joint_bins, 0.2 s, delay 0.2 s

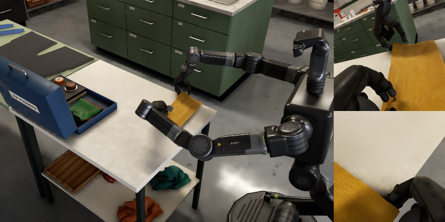R joints 93 13 -74 47 73 -82 27, 663 -104 22, -41 3 -91, 91 11 -40, 28, tips 15 25 124, 24 68 125, 6 68 125, -10 40 66, -21 39 59. L joints 77 23 -45 46 100 -78 -52, 647 133 21, -14 -33 -93, -40 88 -26, 32, tips 15 -25 124, 24 -71 125, 7 -71 125, -10 -40 66, -22 -39 59. Torso joints 180. Base. Camera 2 1226 1044, 40 -68 -61, -85 -52 3

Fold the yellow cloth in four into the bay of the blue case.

130 121 129 112 128 130 120 77 128 128 128 128 128 128 128 128 128 128 128 128 128 128 128 133 123 128 114 128 126 121 100 128 129 128 128 128 128 128 128 128 128 128 128 128 128 128 128 128 128 128
